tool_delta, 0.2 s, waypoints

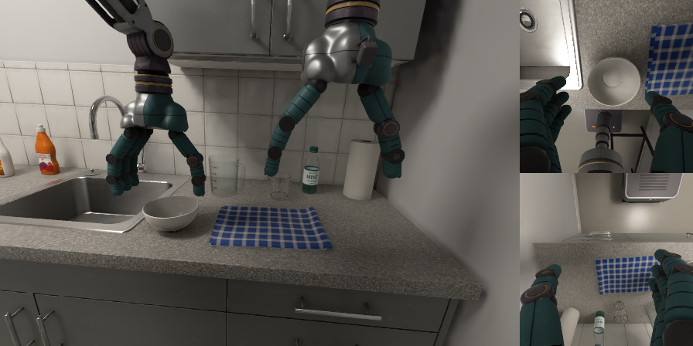R 145 107 446, 0 100 0, -100 0 7, 202, tips 0 -119 232, 37 116 235, 0 116 235, -37 116 235. L -259 225 598, -1 100 -1, 100 1 -7, 175, tips 0 104 233, 37 -99 235, 0 -99 235, -37 -99 235. Camera 1271, 1 29 96, 100 -4 0

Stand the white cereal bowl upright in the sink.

R499500500 L507517529499502500489t500488502i500506501m500506501r500506501
